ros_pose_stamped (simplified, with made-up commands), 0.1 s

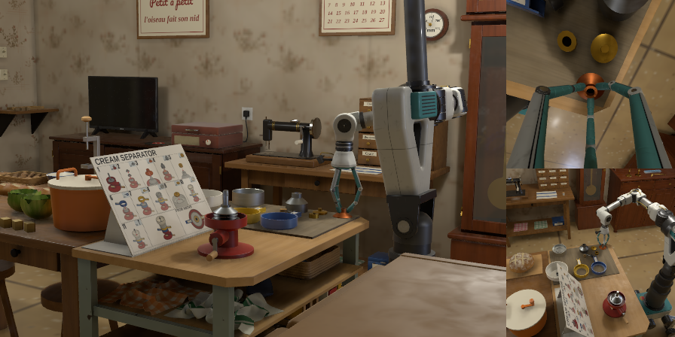R 404 -425 35, 0 0 -100, -18 -98 0, 23, tips 0 -18 200, 15 9 200, -16 9 200. Base. Camera -628 1770 526, 53 -83 -14, -84 -54 1
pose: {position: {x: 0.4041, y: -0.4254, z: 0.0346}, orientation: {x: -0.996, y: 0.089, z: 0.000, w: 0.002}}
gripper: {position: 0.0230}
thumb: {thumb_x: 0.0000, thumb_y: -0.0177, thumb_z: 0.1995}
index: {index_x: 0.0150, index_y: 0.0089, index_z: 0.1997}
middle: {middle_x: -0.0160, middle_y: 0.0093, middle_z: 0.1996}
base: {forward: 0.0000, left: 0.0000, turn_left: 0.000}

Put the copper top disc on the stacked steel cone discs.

pose: {position: {x: 0.4039, y: -0.4248, z: 0.0462}, orientation: {x: -0.996, y: 0.089, z: 0.000, w: 0.002}}
gripper: {position: 0.0069}
thumb: {thumb_x: 0.0000, thumb_y: -0.0026, thumb_z: 0.1939}
index: {index_x: -0.0042, index_y: -0.0027, index_z: 0.1911}
middle: {middle_x: 0.0015, middle_y: -0.0015, middle_z: 0.1919}
base: {forward: 0.0000, left: 0.0002, turn_left: 0.000}
